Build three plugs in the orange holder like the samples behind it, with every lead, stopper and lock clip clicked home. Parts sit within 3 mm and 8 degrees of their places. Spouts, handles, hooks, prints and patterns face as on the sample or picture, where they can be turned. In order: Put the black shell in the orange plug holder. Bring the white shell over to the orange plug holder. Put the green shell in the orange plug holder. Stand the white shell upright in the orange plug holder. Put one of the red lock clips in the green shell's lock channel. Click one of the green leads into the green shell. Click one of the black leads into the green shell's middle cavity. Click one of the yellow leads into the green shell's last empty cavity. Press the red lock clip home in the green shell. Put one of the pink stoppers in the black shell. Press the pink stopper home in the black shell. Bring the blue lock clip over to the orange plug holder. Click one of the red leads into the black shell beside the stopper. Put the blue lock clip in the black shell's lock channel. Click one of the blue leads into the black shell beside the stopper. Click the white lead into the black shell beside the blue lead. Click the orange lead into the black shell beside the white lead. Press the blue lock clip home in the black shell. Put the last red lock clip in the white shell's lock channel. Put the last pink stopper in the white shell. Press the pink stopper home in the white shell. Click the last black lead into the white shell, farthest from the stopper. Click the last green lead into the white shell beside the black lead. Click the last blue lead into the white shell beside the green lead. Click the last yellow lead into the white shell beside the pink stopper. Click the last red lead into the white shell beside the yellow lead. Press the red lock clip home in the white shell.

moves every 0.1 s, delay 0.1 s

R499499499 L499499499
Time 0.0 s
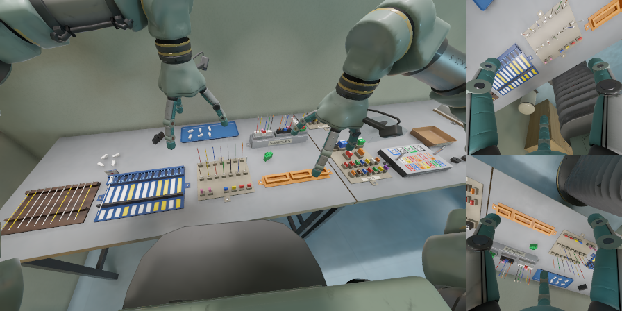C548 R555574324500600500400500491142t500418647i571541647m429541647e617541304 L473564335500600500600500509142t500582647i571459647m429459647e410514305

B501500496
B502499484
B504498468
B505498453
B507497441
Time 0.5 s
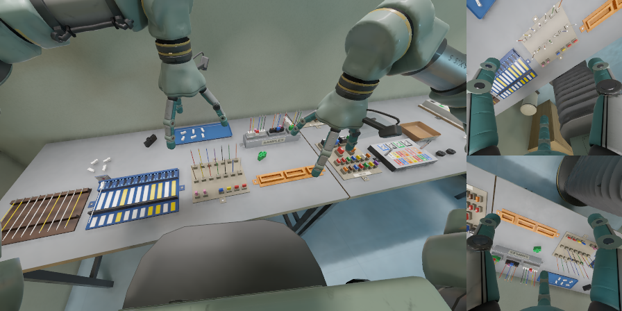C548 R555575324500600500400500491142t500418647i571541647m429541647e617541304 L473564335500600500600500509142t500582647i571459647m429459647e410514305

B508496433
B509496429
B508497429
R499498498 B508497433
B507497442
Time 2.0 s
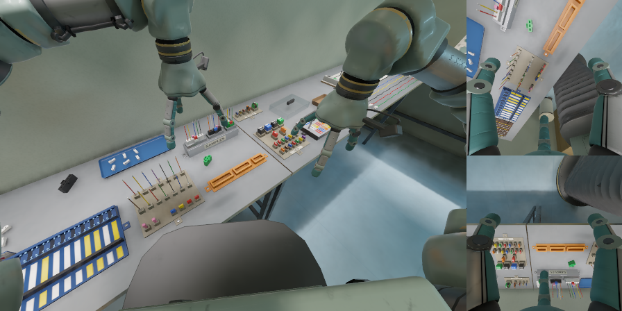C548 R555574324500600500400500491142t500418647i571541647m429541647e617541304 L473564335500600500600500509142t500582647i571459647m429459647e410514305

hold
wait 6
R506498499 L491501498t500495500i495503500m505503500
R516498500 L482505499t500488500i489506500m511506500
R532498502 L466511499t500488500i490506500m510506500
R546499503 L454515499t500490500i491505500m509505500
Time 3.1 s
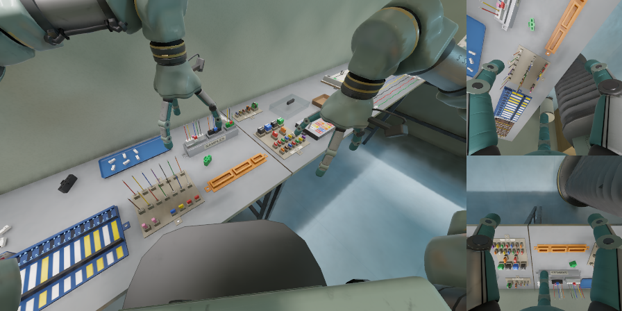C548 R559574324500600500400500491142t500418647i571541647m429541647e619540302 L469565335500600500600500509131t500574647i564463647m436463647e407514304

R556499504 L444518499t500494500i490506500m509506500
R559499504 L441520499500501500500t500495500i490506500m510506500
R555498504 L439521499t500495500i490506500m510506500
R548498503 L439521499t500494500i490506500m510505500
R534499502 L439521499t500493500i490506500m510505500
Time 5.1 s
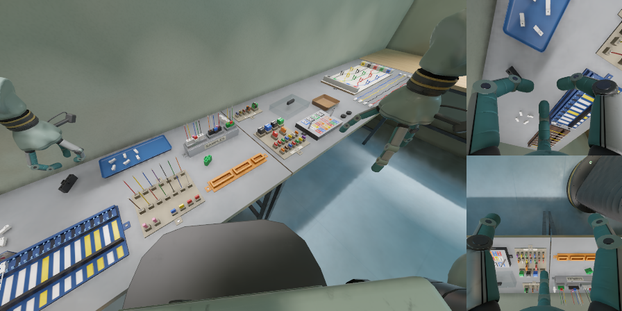C548 R592574327500600500400500491142t500418647i571541647m429541647e635542279 L361604336501600500600499506038t500529633i523487632m477487632e361541265

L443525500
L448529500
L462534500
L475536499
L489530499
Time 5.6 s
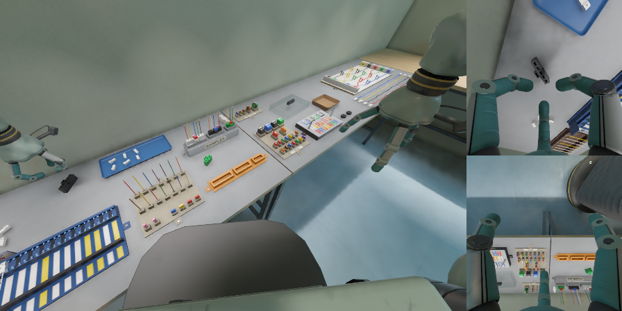C548 R592574327500600500400500491142t500418647i571541647m429541647e636542279 L338618336501600500600499506038t500528633i523486632m477486632e363547270

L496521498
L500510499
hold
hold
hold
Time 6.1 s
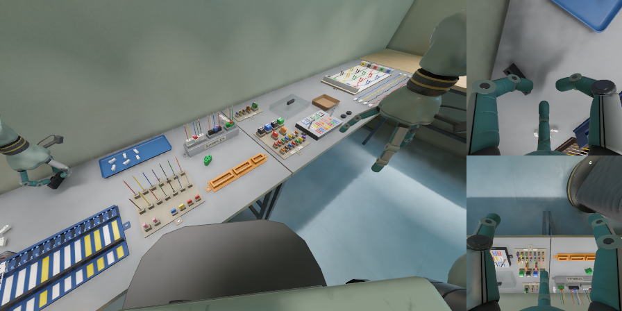C548 R592574327500600500400500491142t500418647i571541647m429541647e636542279 L336625336500600500600500506038t500528633i523486632m477486632e364553272

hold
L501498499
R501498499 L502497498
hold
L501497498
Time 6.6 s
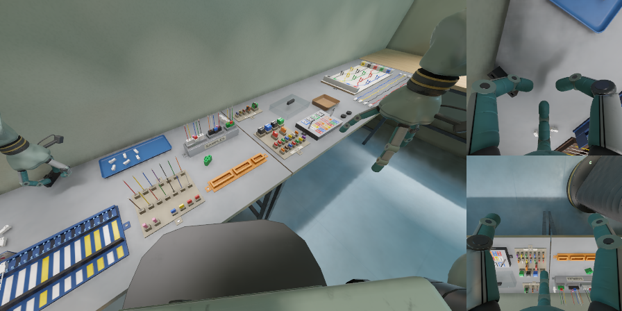C548 R592574327500600500400500491142t500418647i571541647m429541647e636541278 L336625336500600500600500506038t500528633i523486632m477486632e364552272

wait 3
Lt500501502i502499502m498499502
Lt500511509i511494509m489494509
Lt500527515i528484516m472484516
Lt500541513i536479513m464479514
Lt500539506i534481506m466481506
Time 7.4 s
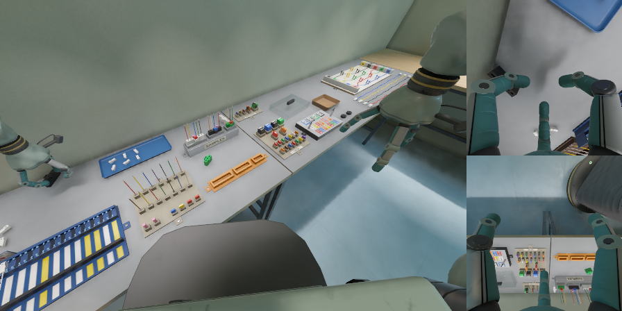C548 R592574327500600500400500491142t500418647i571541647m429541647e636541279 L336625335500600500600500506061t500538642i533481642m467480641e364552272

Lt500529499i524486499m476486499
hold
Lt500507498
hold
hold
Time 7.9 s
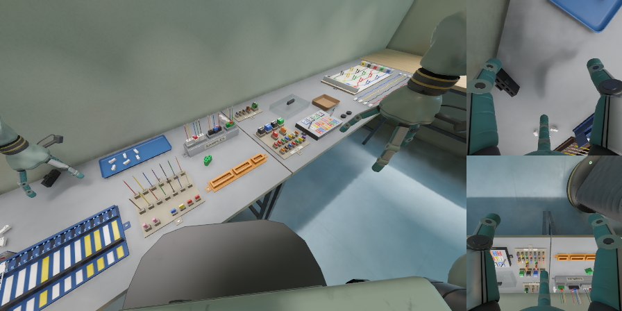C548 R592574327500600500400500491142t500418647i571541647m429541647e636541279 L336625335500600500600500506142t500581647i570460647m430459647e364552272

hold
L501498498501498501500t500489500i494503500m506504500
L501498497501494502500t500487500i490506500m510506500
L500498496502489502500t500488500m510506500
L499498495503484502500t500492499i491505499m509505499
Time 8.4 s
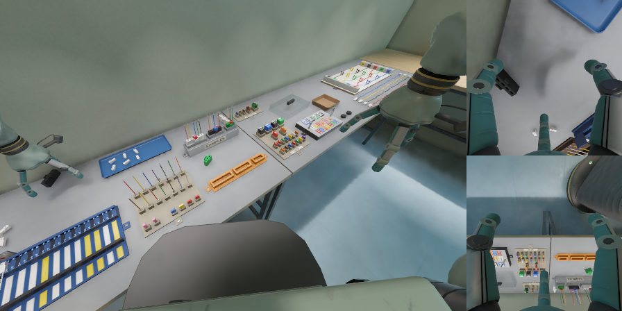C548 R592574327500600500400500491142t500418647i571541647m429541647e636541278 L336625335499600500600501509133t500574647i565462647m435462647e363552271

L499498494503481503500t500494500i491505499m509505499
L499498494503479503500t500495500i491505500m509506500
L498497495504479503500t500495500i490506500m510506500
L498497495504479502500t500494500i489506500m511506500
L498497495504479502500t500493500i490506500m510506500
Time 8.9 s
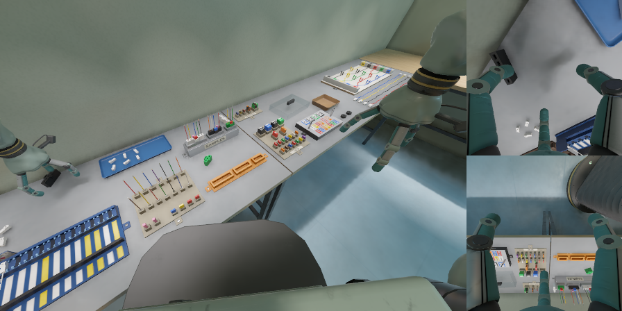C548 R592574327500600500400500491142t500418647i571541647m429541647e636541279 L335625333494600504593504537105t500563647i551470647m449471647e361552265

L498498495504479501500t500492500i490506500m510506500
L497498495504478501500t500492500i490506500m510506500
L497498496504478501500t500491500i490506500m510506500
L497498497504478501500t500491500i490506500m510506500
L497498497504479500500t500489500i490506500m510506500
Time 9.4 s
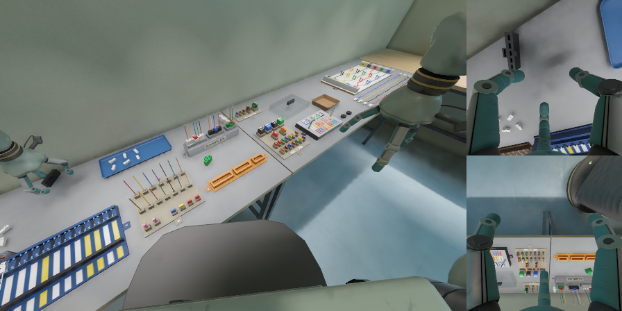C548 R592574327500600500400500491142t500418647i571541647m429541647e636541279 L333624332490599508575502566074t500552647i537479647m464479647e359552261

L497498497504479500500t500488500i490506500m510506500
L497498497504479500500t500488500i495503500m505502500
L496497497505478500500t500488500i495503500m504502500
L496497498505478499500t500494500i499501500
L495497498504479499500t500490497i484509494m516509494
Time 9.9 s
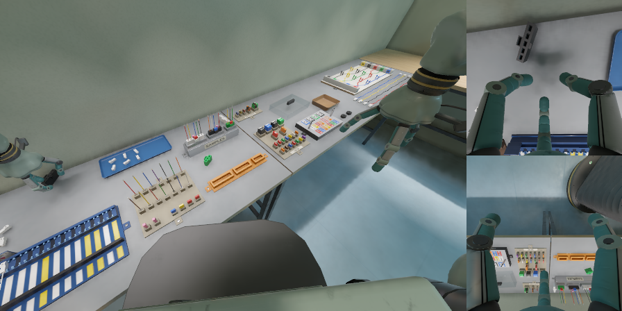C548 R592574327500600500400500491142t500418647i571541647m429541647e636541279 L332624331487599510548498588046t500534647i525485647m475485647e358553258

L496498499504479499500t500497500i499500500m501501500
L495498499504479499500t500490497i488507495m512507495
L495498499504478498500t500479492i479512487m521512487
L494498499504479498500t500500501i505497502m495497502
L495497500504479498500m488493505
